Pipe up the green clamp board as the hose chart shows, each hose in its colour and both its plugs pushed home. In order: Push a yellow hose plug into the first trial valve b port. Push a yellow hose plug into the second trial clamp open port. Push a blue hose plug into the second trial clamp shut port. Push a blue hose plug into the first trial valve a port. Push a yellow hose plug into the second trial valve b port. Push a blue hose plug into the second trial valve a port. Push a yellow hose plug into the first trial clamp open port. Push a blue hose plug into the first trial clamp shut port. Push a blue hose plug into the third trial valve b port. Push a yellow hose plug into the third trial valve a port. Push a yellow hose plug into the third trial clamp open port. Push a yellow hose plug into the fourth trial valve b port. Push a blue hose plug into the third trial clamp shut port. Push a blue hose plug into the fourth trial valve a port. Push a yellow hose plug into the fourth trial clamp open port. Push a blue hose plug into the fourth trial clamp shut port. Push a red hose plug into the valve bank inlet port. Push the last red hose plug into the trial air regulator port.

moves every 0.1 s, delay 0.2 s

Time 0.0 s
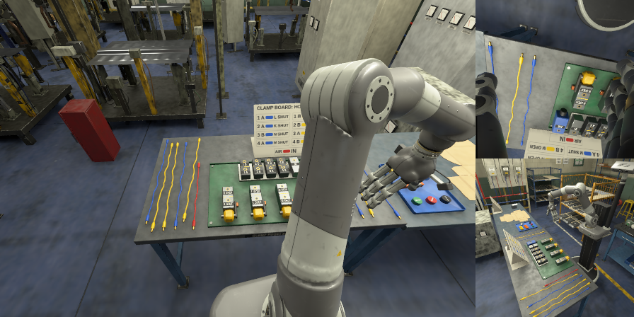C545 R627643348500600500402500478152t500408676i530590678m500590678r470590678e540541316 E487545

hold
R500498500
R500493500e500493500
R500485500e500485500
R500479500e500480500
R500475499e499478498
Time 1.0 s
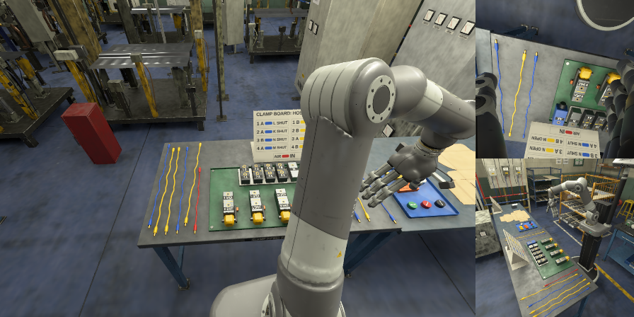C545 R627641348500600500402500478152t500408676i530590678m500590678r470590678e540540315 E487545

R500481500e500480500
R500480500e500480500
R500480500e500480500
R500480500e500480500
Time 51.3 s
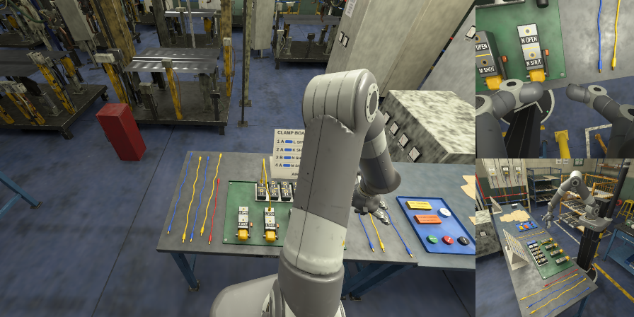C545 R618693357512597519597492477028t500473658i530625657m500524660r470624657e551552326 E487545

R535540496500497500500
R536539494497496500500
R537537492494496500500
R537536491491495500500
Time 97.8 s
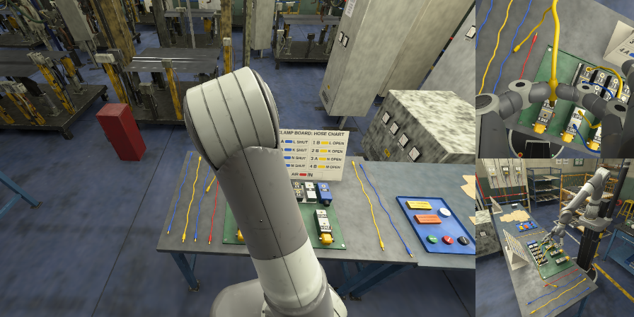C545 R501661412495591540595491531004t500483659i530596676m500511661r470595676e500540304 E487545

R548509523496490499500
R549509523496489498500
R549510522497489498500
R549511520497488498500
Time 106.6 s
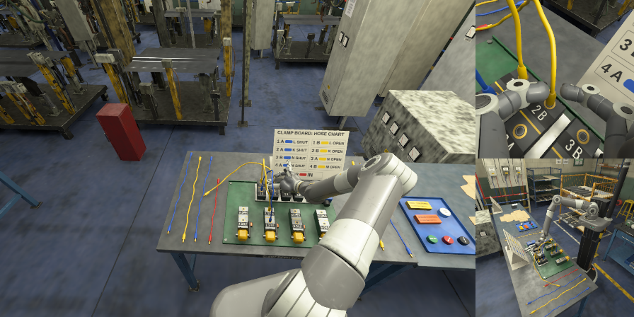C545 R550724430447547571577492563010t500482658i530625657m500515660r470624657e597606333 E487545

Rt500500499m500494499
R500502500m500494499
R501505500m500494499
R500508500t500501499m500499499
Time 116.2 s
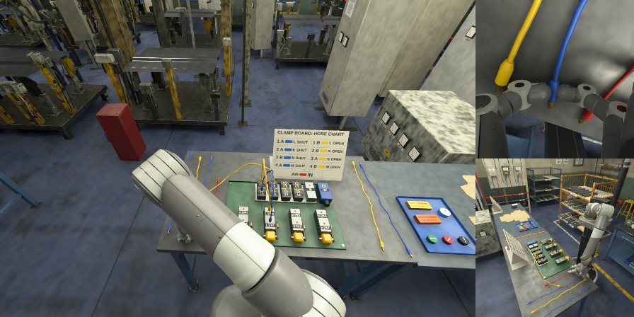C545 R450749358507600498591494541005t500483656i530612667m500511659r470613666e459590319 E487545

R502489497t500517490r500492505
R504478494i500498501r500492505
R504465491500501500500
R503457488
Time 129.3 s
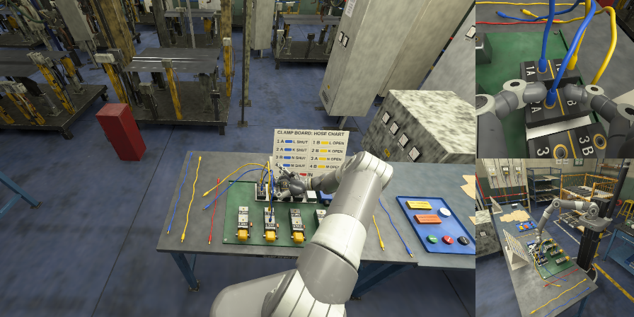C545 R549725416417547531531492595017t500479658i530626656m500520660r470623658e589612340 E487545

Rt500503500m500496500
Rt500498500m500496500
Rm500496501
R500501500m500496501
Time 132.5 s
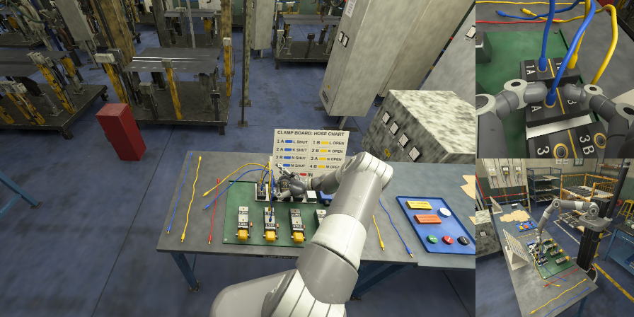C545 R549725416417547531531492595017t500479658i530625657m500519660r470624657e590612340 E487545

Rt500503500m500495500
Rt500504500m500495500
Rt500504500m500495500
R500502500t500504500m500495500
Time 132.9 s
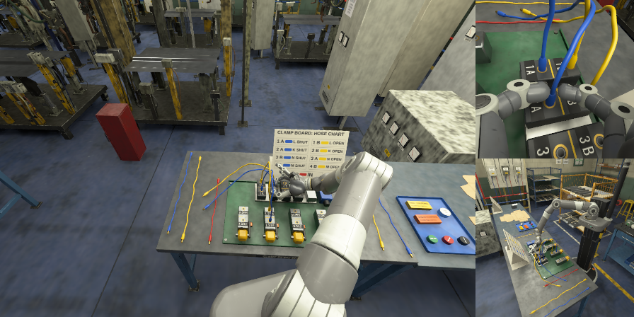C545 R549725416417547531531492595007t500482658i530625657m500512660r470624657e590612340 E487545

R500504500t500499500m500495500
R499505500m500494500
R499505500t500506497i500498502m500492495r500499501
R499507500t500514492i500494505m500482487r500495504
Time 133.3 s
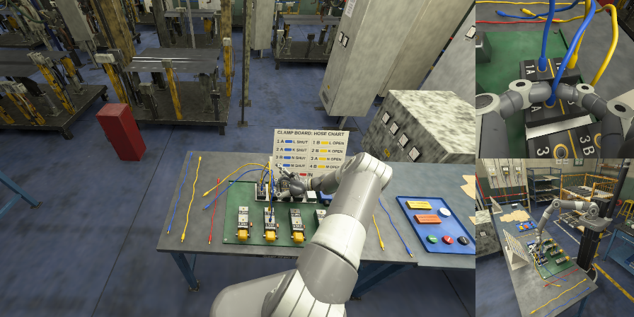C545 R549726417417546531531492595003t500482658i530625657m500509661r470624657e590613340 E487545

R498510499t500521488i500493506m500473479r500493506
R499511499t500520488i500493506m500472479r500492506
R500511500i500492506r500492506
Ri500492506r500492506
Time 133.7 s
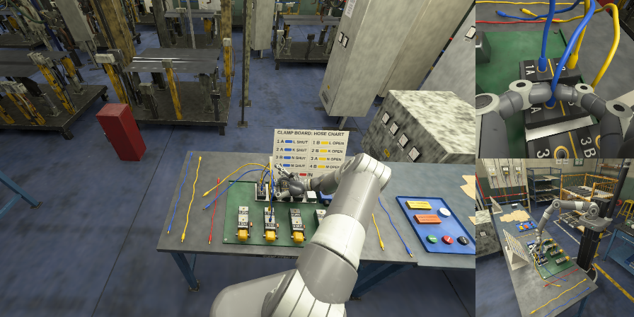C545 R548726417417546532531492595000t500485657i530619662m500508658r470619662e590614341 E487545

Ri500492506r500492505
Ri500492505r500492505
Ri500494504r500492505
Ri500498501r500492505
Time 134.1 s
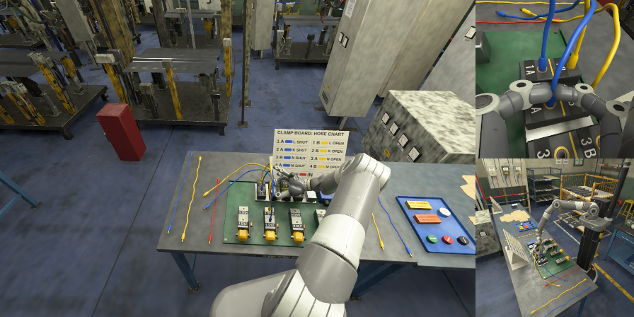C545 R548726417417546531531492595000t500485656i530609670m500508658r470608670e589614341 E487545

R500509500t500515492i500504498m500478485r500498501e498505502
R500505500t500504497i500511492m500494495r500511493e497502503
R500504500t500493501i500516488m500510501r500516489
R500503500t500490502i500514489m500514502r500516489
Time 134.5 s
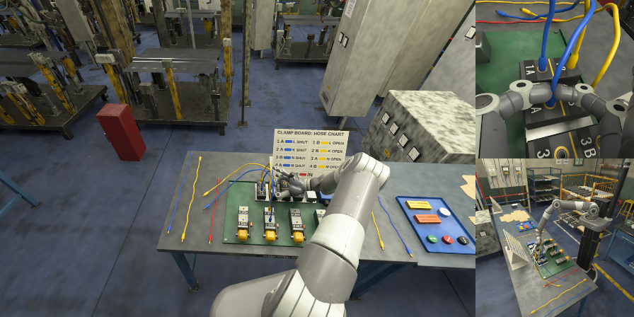C545 R548726417417547531531492595000t500485657i530608670m500508658r470603673e589614342 E487545

R501500499t500489503i500509492m500515503r500513490
R501495499t500493501m500509501r500508493
R501494498t500498500i500502498m500502500
Ri500505496r500502498
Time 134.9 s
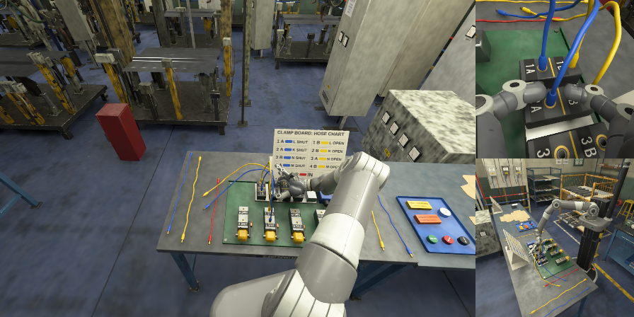C545 R548726416417547531531492595025t500475658i530622660m500523660r470623658e589612341 E487545

Rr500505496
Ri500502498
Rt500502500m500499500r500502498
R502501500t500505500m500495500
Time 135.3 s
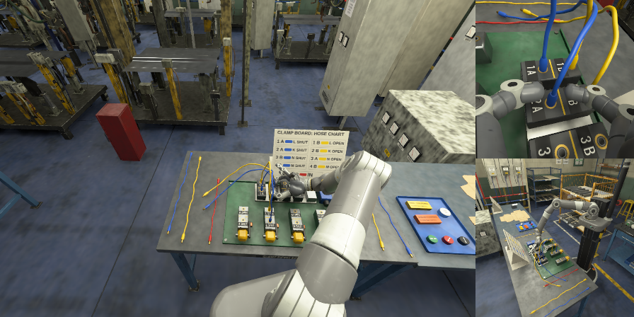C545 R548725416417547531531492595025t500475658i530625656m500523660r470625657e589612340 E487545

R503501501
R503501501t500504500m500495500
Rt500503500m500495500
Rt500503500m500495500
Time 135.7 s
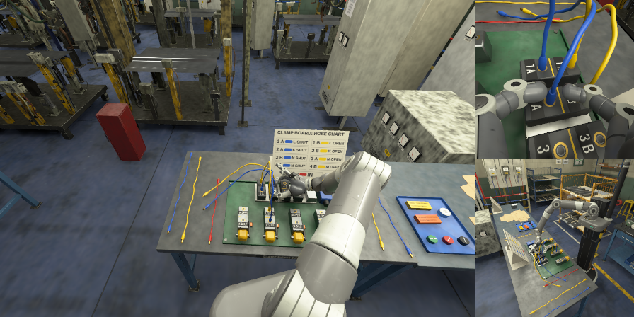C545 R549726416417547531531492595016t500479658i530625657m500518660r470625657e589612341 E487545

Rt500503500m500495500
Rt500504500m500495500
Rt500499500m500495500
R500502500m500495500
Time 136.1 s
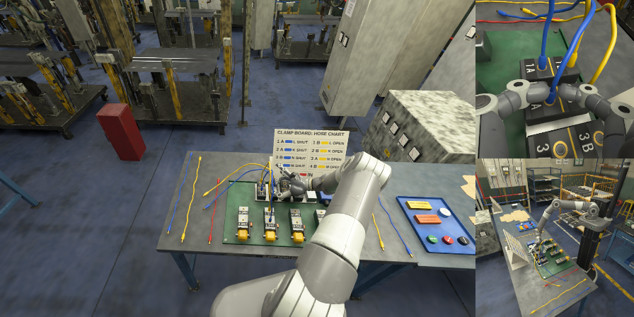C545 R549726416417547531531492595007t500482658i530625657m500512660r470625657e589613341 E487545

R499504500t500501499m500499499
R499505500t500508496i500496503m500491494r500496503
R499504500t500515492i500493506m500482488r500493506
R499505500t500520488i500493506m500473480r500492506
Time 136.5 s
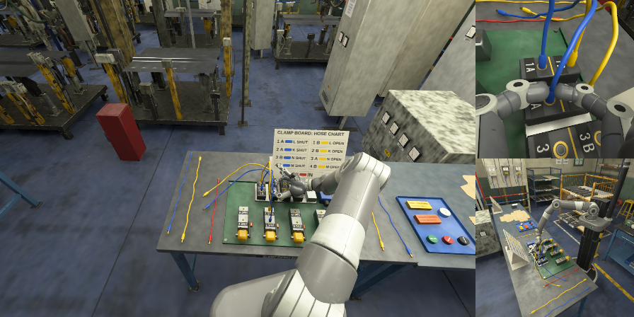C545 R549727416417546531531492595005t500481658i530625657m500510660r470624657e589613341 E487545

R499508500t500521487i500492506m500472479r500492506
R500510500i500492506r500492506
Ri500492506m500472480r500492505
R501510500i500492505r500492505
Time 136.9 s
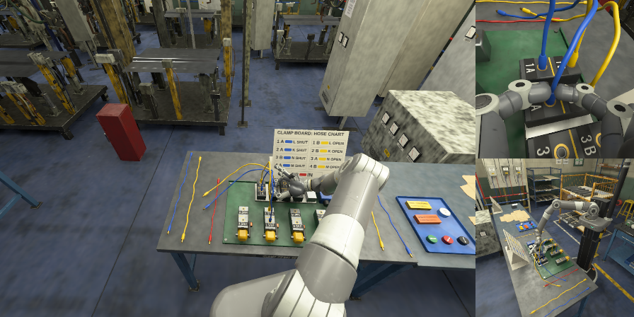C545 R549727417417546532531492595003t500483658i530614665m500509659r470614665e589615342 E487545

Ri500492505r500492505
Ri500492505r500492505
Ri500492505r500492505
Rr500492504
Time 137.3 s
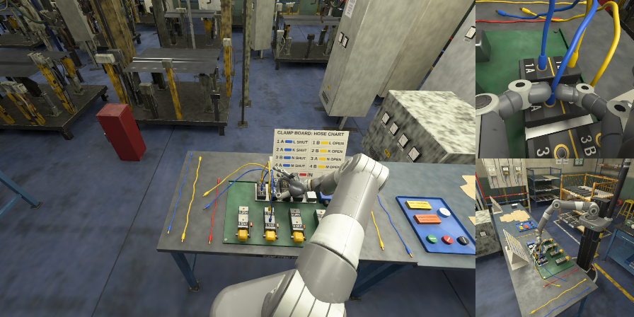C545 R549727417417546532531492595003t500483658i530605672m500509659r470604672e589615342 E487545

hold
hold
R501510499r500497501
R501510498
R500510498
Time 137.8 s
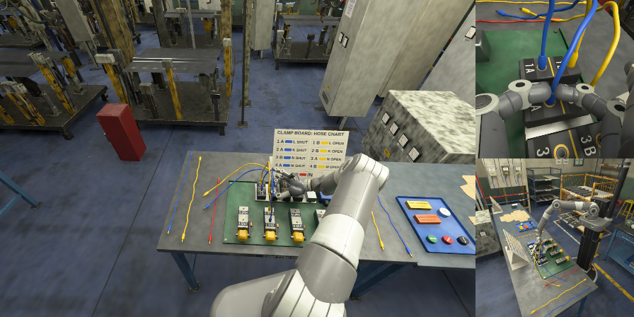C545 R549727417417546532531492595003t500483658i530599675m500509659r470595676e589614342 E487545

R500510499
R500510500
hold
hold
R501510499
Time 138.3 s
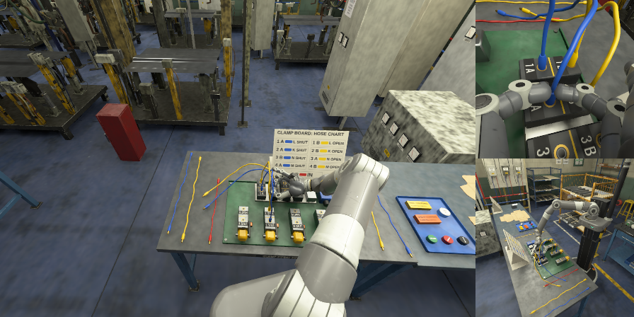C545 R549727417417546532531492595003t500483657i530599675m500509659r470594676e589614342 E487545

hold
hold
hold
R500506500t500519488i500501499m500473481r500501500
R501503500t500511493i500509494m500484489r500511495
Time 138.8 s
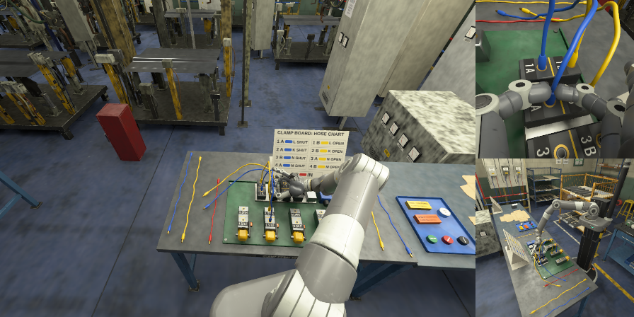C545 R549727417417546532531492595003t500483657i530599675m500509659r470594676e589614342 E487545

R505500499t500498498i500515491m500503498r500517491
R510498497t500491501i500522484m500514501r500524484
R518496495t500490501i500516489m500516502r500521485
R524494493t500491501i500511491
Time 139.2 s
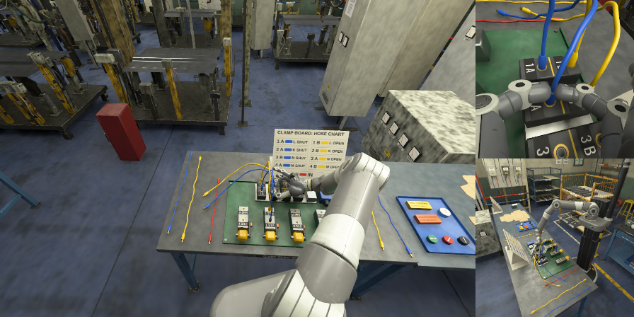C545 R550727416417546531531492595006t500482657i530610668m500511658r470607670e590613340 E487545

R525495492t500496500m500505501
R523496493
R518498494
R513499495i500501499
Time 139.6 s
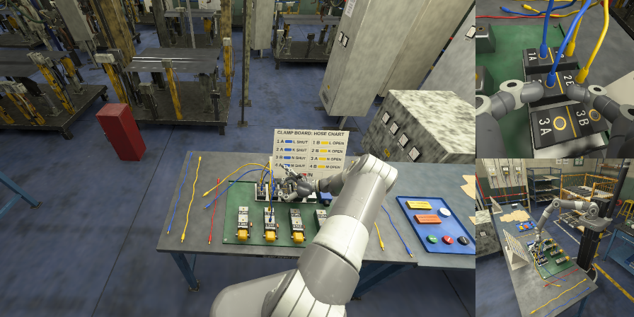C545 R560725413417547531531491595028t500473658i530624658m500525660r470625657e593613337 E487545

R507500498
R502500500
hold
hold
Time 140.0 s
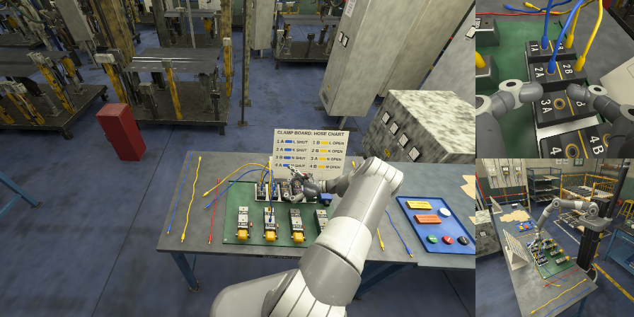C545 R564724411417547531531492595028t500473658i530625657m500525660r470625657e595613336 E487545

R502489499
R505477498500502499500
R507465497500504498500
R508458495499506497500
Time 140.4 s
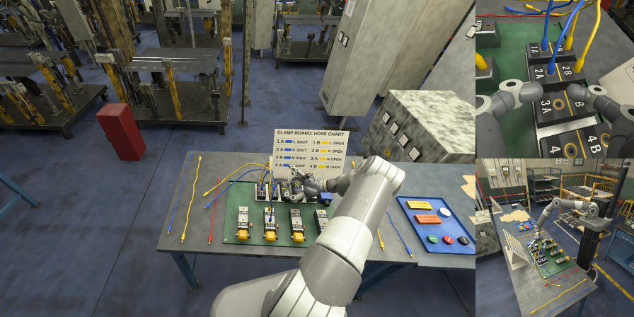C545 R565719411418547532532491594028t500473658i530625657m500525660r470625657e595608335 E487545

R507452495498508496500
R506449495498510496500
R504448494497512496500
R502448494497514495500e473438479
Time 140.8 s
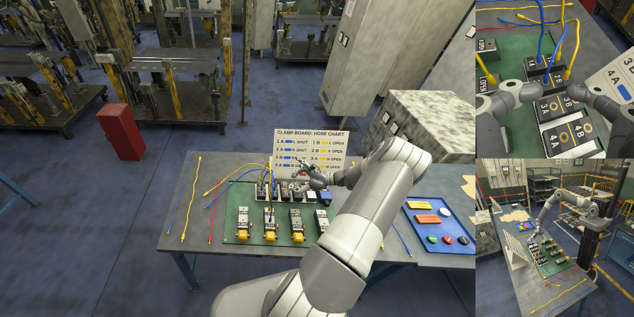C545 R569699409426552542544491590028t500473658i530625657m500525660r470625657e593584328 E487545

R498451494496515495500
R494455495496516495500
R491461496496516496500
R490466496496516496500
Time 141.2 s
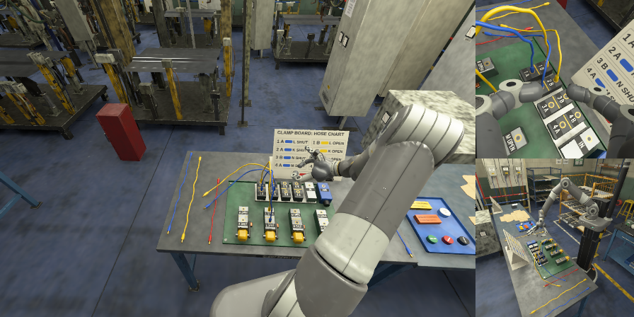C545 R569677407441560554563492577028t500473658i530625657m500525660r470625657e579557317 E487545

R487471496496516496500
R484474496495517496500
R482478496495517497500
R481480496496517497500
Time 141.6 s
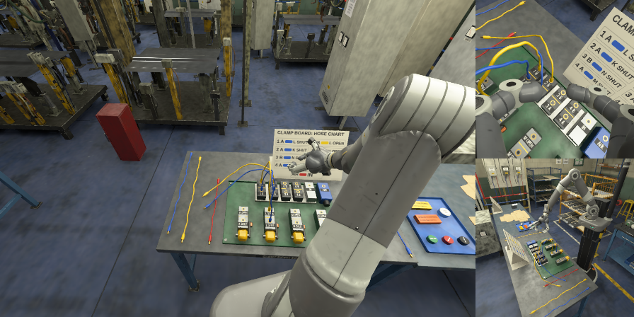C545 R564664405461567563581492559028t500473658i530625657m500525660r470625657e562541307 E487545

R480483497496517497500
R478486497495517498500
R477488497495517498500
R477489498495516498500
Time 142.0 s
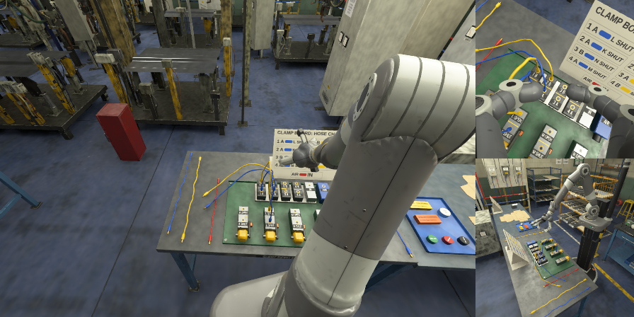C545 R555657404480572566593493536028t500473658i530625657m500525660r470625657e547532297 E487545

R481493498496513499500
R487497499498509499500
R489498499498507499500
R489498499497506500500
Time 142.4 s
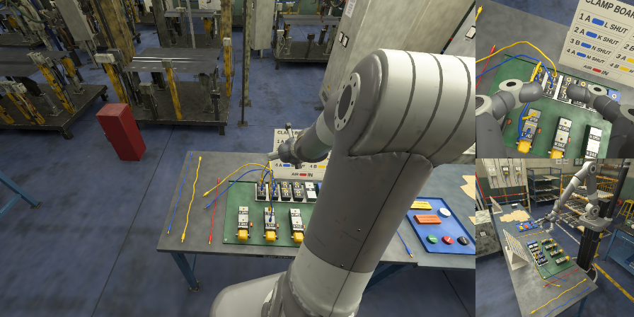C545 R548653403495576565598493516028t500473658i530625657m500525660r470625657e540529291 E487545

R490498499498506500500
R492499500498505500500e487500500
R494500500498504500500e484500501
R494499500499504500500e483500500
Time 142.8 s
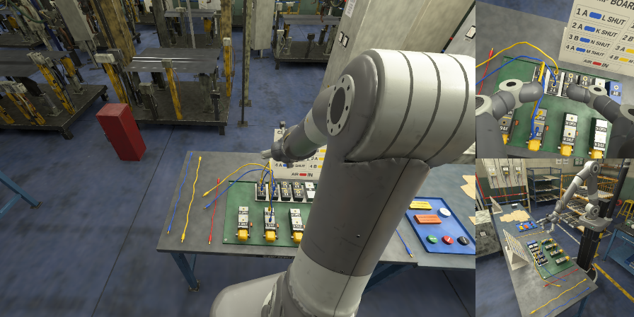C545 R544653402500578563599493508028t500473658i530625657m500525660r470625657e536529290 E487545

R494499500499504500500
R495501499499503500500
R495501499499503500500
R495500499499503500500
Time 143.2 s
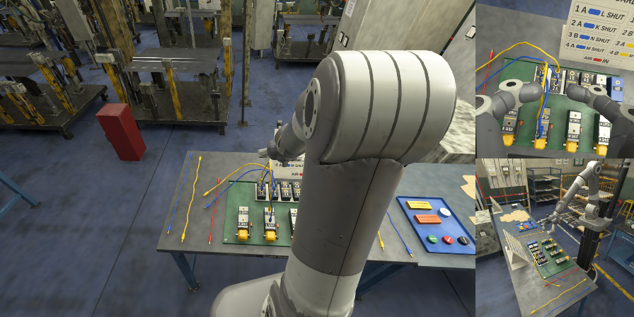C545 R541652402503579561600494503028t500473658i530625657m500525660r470625657e529529290 E487545

R494500499499503499500
R495501499499504499500
R495500500499504500500
R495500500499503500500e486501500
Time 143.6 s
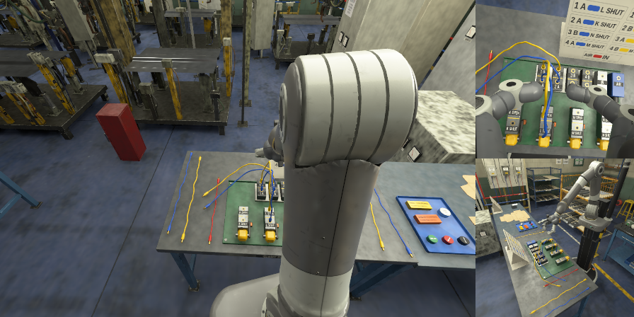C545 R539652402507580560600493498028t500473658i530625657m500525660r470625657e522529290 E487545

R492501500499504500500e482502500
R490501499498506500500e475504500
R488501500498506500500e471506500
R489500500499506500500e471507499
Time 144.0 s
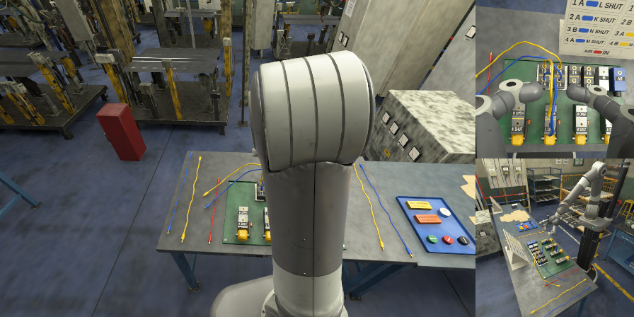C545 R535653401510581558599494491028t500473658i530625657m500525660r470625657e513530289 E487545

R490501499499506500500e471508499
R486502499498508500500e465511499
R476506499496513501500e447520499
R466509499495516501500e433531498
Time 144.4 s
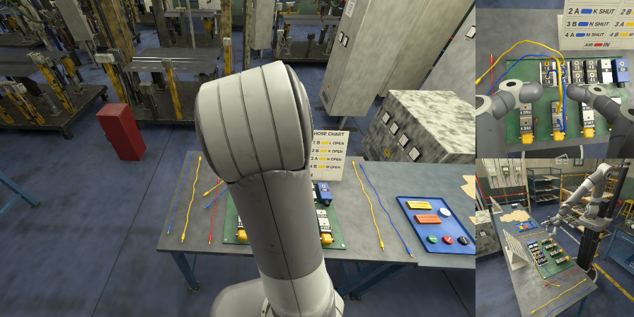C545 R530653401516582554598494481028t500473658i530625657m500525660r470625657e500534289 E487545

R461514499496517501500
R460519499496516501500
R461525499496515502500
R461531500496513502500
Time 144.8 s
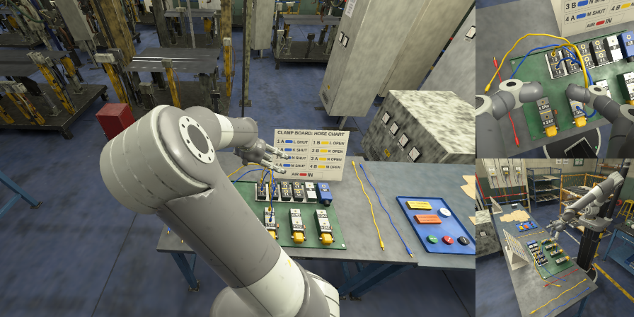C545 R515659400526586544590494458028t500473658i530625657m500525660r470625657e472549289 E487545

R461536501496510502500
R464538501497507502500
R467540501498506503500
R469541502498505503500
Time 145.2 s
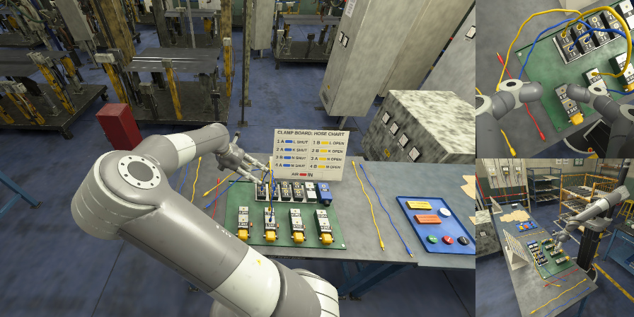C545 R498674400530589534582494443028t500473658i530625657m500525660r470625657e456568291 E487545

R470541503498503503500
R471542504497502503500
R472543504497502503500
R473543506497502504500
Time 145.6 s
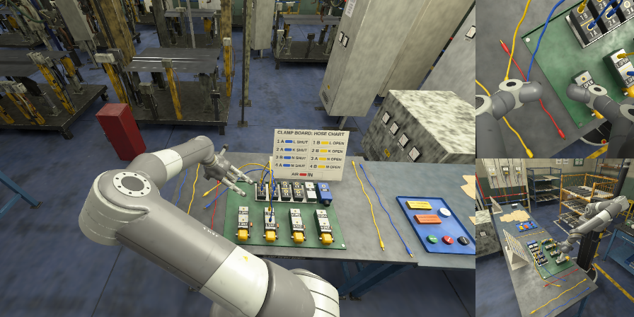C545 R486690401529591530579495438028t500473658i530625657m500525660r470625657e451578295 E487545

R473543507496502505500
R473542509495503505500
R473541511494504507500
R473539513492506509500
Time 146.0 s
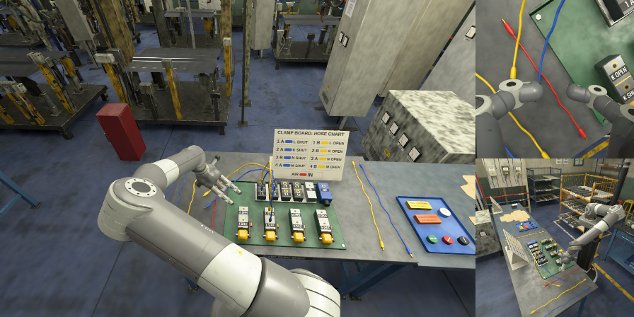C545 R472712405525594521576495435028t500473658i530625657m500525660r470625657e447597305 E487545

R475533516491509511500
R479527517491510512500
R483522516491509512500
R486518514492509511500
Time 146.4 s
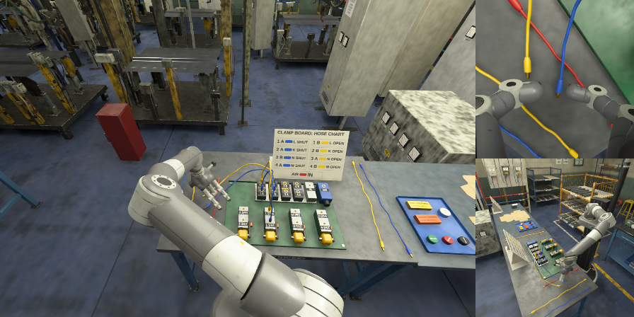C545 R462726410516598508569495427028t500473658i530625657m500525660r470625657e452607316 E487545

R489516512494508509500
R492516510496506508500
R495516506497504506500
R498514504499502504500
